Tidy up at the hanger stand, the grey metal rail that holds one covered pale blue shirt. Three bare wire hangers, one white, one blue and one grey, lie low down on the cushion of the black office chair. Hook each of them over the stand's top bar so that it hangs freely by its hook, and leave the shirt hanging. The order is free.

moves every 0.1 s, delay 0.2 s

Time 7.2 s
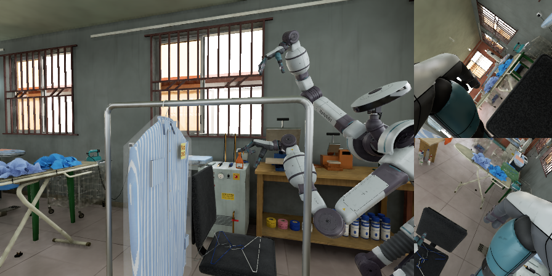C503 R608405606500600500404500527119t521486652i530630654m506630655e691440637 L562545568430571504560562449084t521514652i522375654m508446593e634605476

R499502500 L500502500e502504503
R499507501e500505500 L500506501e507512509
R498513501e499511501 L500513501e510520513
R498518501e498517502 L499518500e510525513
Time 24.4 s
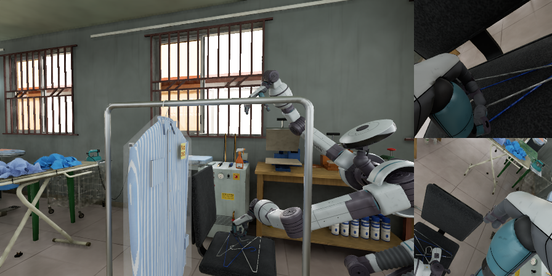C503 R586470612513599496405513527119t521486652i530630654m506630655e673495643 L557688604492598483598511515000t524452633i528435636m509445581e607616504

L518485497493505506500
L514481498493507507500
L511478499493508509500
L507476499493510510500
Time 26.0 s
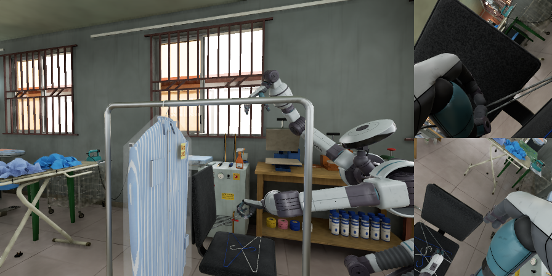C503 R586470612513599496405513527119t521486652i530630654m506630655e673495643 L557650605435574486573557462000t524452633i528435636m509445581e594589493

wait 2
Lt500498499
Lm500501501
Lm500501502
Li501502499
hold
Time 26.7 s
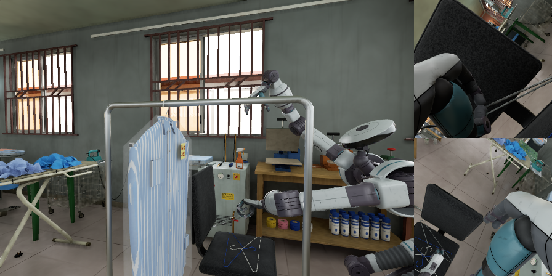C503 R586470612513599496405513527119t521486652i530630654m506630655e673495643 L557649605434574486572557461000t524452633i528435636m509445582e594589492

Lt500499500m500500501
Lt500497499i500503498m500500502
L500495500t501494497i501507496m500500501
L499489500t502489495i502511493m500500499
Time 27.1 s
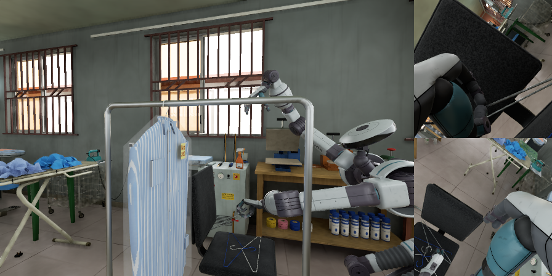C503 R586470612513599496405513527119t521486652i530630654m506630655e673495643 L557649605434574486572557461000t524452633i528435636m509446583e594589492

L498478497499499498500i502512492m500499497e497486496
L497468494498498496500t502488494m500500496e495479493
L493456490498496493500m500499497e494473490
L490450485496494490500m500499497e494470488
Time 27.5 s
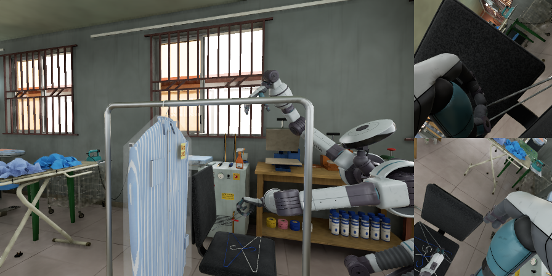C503 R586470612513599496405513527119t521486652i530630654m506630655e673495643 L556642604436575485574556462000t525452633i530435636m509445582e592583490

L488445482495493488500e495467488
L487445479496493487500e496468488
L484447475496493488500e496469483
L482450471497494490500e497472481
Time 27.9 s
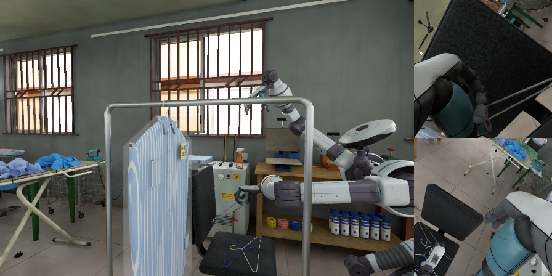C503 R586470612513599496405513527119t521486652i530630654m506630655e673495643 L553624598447582477583544465000t525452633i531436635m509444579e590573486

L480453467498494492500e498475478
L478455464499494494500e499476476
L478458462499493495500e500478476
L477457462499493495500e501478477
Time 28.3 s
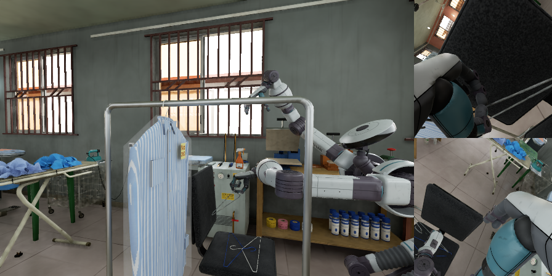C503 R586470612513599496405513527119t521486652i530630654m506630655e673495643 L546602585463587469591529471000t525452633i531436635m509444579e589561478

L477458463499494494500e502478477
L477458462499494494500
L477457461499494495500
L478458462499494495500
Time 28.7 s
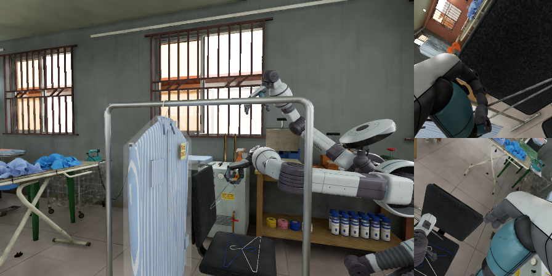C503 R586470612513599496405513527119t521486652i530630654m506630655e673495643 L536584568473590465596521480000t525452633i531436635m509444579e589551467

L478457462499494495500e505476485
L477458463499494495500
L477457462499494495500
L477458462499494495500
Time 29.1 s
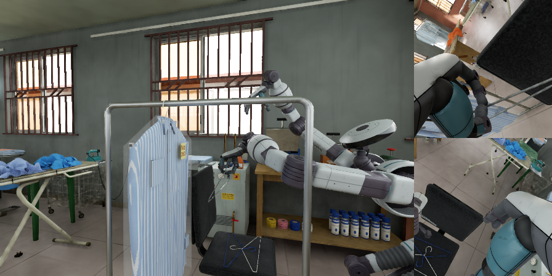C503 R586470612513599496405513527119t521486652i530630654m506630655e673495643 L527565551484591462599512488000t525452633i531436635m509444579e591542460

L478458462499494495500e507475496
L478458462499495495500
L480459463499495496500
L482460465499496497500
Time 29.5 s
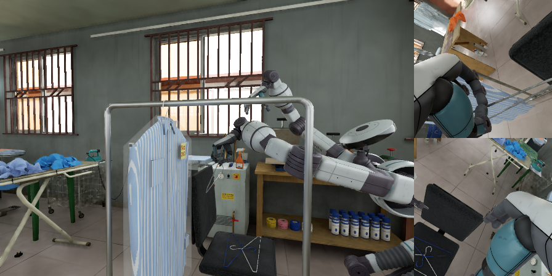C503 R586470612513599496405513527119t521486652i530630654m506630655e673495643 L517547535496592460600504497000t525452633i531436635m509444579e593533457

L485462467499498498500
L488464469500499499500
L490465470500500500500e508480495
L492466471500501500500
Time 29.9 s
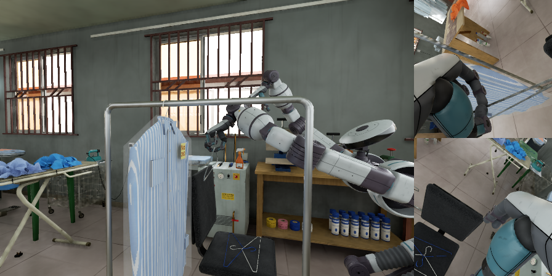C503 R586470612513599496405513527119t521486652i530630654m506630655e673495643 L509529519504591459600497503000t525452633i531436635m509444579e596524457

L493465472
L492467472500501500500
L492466472t502488494
L492467472500501500500
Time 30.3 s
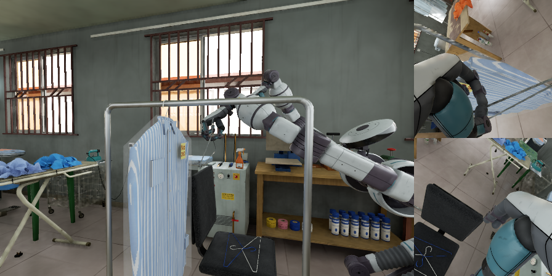C503 R586469612512599496405513527119t521486652i530630654m506630655e673495643 L506514506505592460600496503000t525452633i531436635m509444579e599516456

L493469475
L495475479500501501500
L496482485499501501500
L497489490
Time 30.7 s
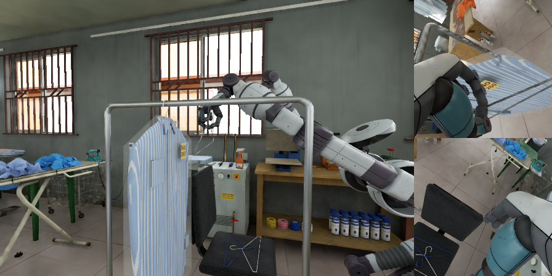C503 R586470612513599496405513527119t521486652i530630654m506630655e673495643 L502500494505592461600495502000t526452633i531435635m509444579e603508459

L498495496
hold
L500500500
hold
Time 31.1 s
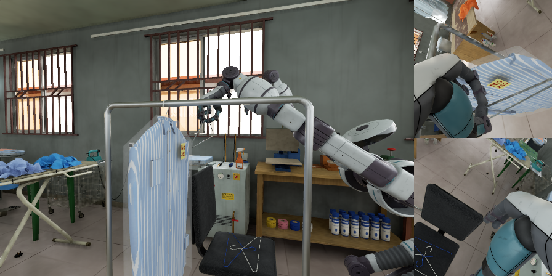C503 R586470612513599496405513527119t521486652i530630654m506630655e673495643 L501494490504592460600496501000t526452633i531435635m509444579e605505461

hold
L499499498
L498498495500498500500
L498497492499497501500t503488493i499512493
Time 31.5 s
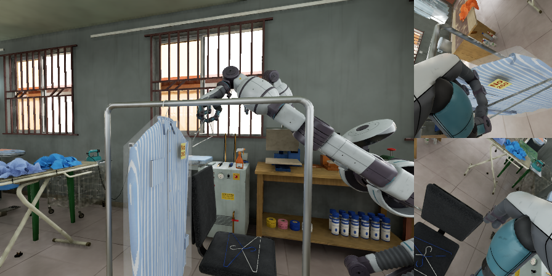C503 R586470612513599496405513527119t521486652i530630654m506630655e673495643 L501494490504592460600496501000t526452633i531435635m509444579e605505461

L497495489498496502500
L496494486498494502500
L495493484497493502500
L494493484497494502500
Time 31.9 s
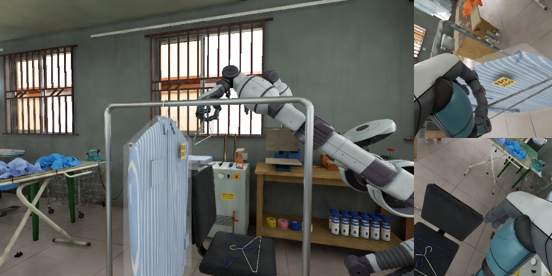C503 R586470612513599496405513527119t521486652i530630654m506630655e673495643 L500493486504591459600497505000t525452633i531436636m509444579e605504461

L494494483497494502500
L495496484498495502500
L496497486499497501500
L496499487
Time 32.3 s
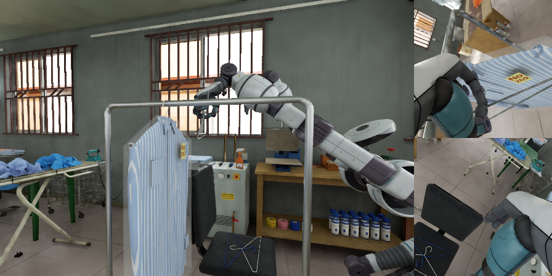C503 R586470612513599496405513527119t521486652i530630654m506630655e673495643 L497490479506590457599500515000t525452633i530436636m509444579e606502466

L496501488
L496503489499500501500
L497503490
L497504492e500499494
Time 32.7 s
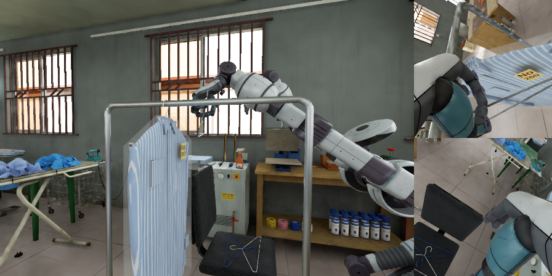C503 R586470612513599496405513527119t521486652i530630654m506630655e673495643 L496489473507590456598501518000t525452633i530436636m509444579e606501467

L498504494e500499495
L498504495e498502493
L497506494500500500500
L497508494
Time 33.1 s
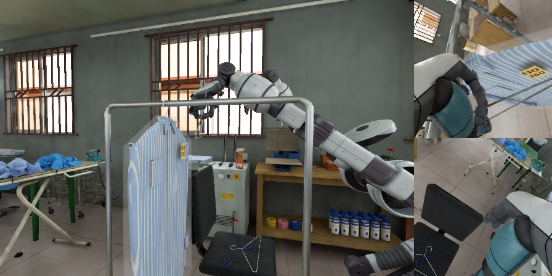C503 R586470612513599496405513527119t521486652i530630654m506630655e673495643 L494491470506589455598502518000t525452633i530436636m509444579e606502463

L498509496
L498508497
L498508497
L498510499
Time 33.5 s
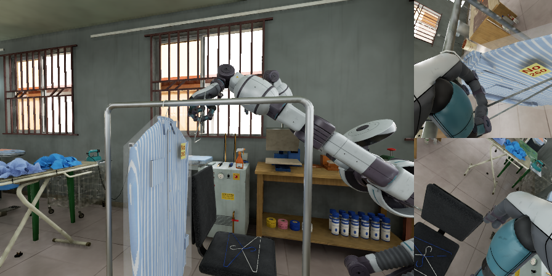C503 R586470612513599496405513527119t521486652i530630654m506630655e673495643 L493494467506589455598502518000t525452633i530436636m509444579e605504459

L497513500
L496514501t505487493i500511493
L496514504
L496512506
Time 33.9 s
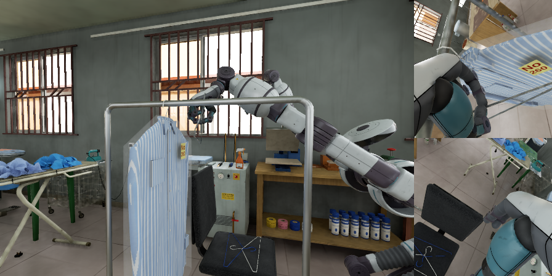C503 R587469612512599496405513527119t521486652i530630654m506630655e673495643 L493497465506589455598502518000t524452633i530436635m509444579e604507455

L497510506500500499500i502510494
hold
hold
hold
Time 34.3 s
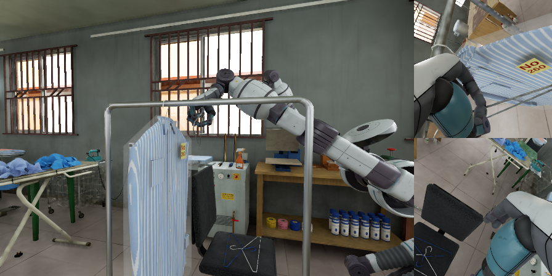C503 R587469612512599496405513527119t521486652i530630654m506630655e673495643 L492500465506589456598502518000t524452633i528435636m509444579e603508453

L498505503
L498504503
L498503502
L499502501
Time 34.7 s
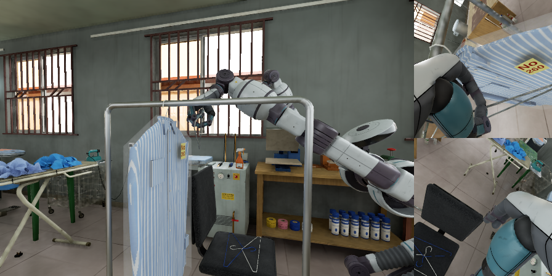C503 R586469612512599496405513527119t521486652i530630654m506630655e673495643 L492500465507590456598502518000t525452633i528435636m509444579e603509453

L499502499
L500501497
L500502495
L500502494
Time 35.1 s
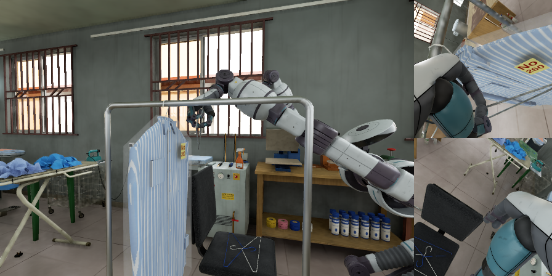C503 R586470612513599496405513527119t521486652i530630654m506630655e673495643 L492501465507589456598501518000t525452633i528435636m509444579e603509453

L500504494
L499505495
L499506496
L499506498
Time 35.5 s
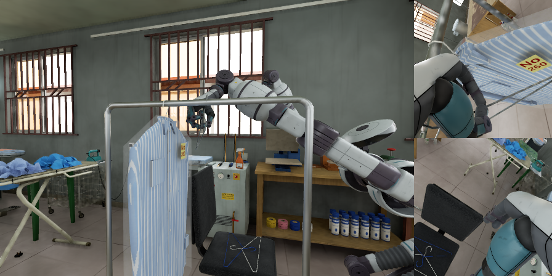C503 R586469612513599496405513527119t521486652i530630654m506630655e673495643 L492502463507589456598501518000t526452633i528435636m509444579e603510450

L499505499
L499503499
hold
hold
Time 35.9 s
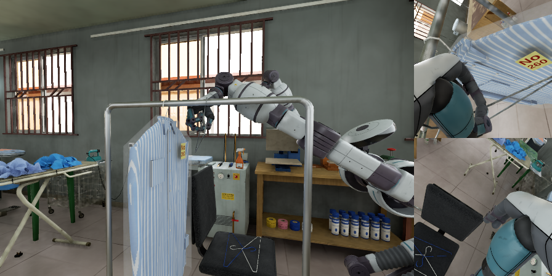C503 R586470612513599496405513527119t521486652i530630654m506630655e673495643 L491504462507589456598501518000t526452633i528435636m509444579e603512448

hold
Lt502493496i501505497
Lt499500500i500501500
Lt500501500i500499500
Lt500501500
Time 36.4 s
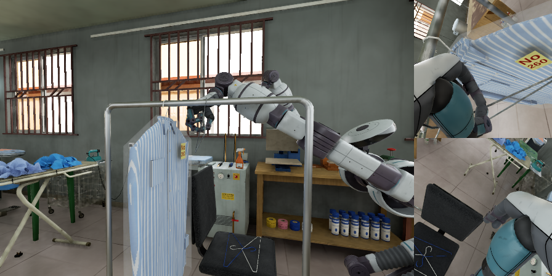C503 R586470612513599496405513527119t521486652i530630654m506630655e673495643 L491505462507589456598501518000t526452633i528435636m509444579e603512448

Lt500501500i500498500
Lt500502500i500497500m500501502
Lt499506500i499493500m500501507
Lt499509500i499491500m500502509
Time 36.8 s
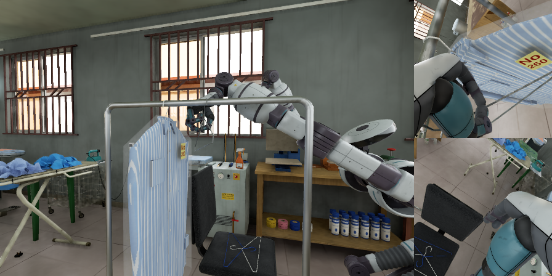C503 R586470612513599496405513527119t521486652i530630654m506630655e673495643 L491504462507589456598501518000t526453634i528433636m509444579e603512448

Lt499510500i499490500m500501509
Lt499505500m500500507
hold
hold
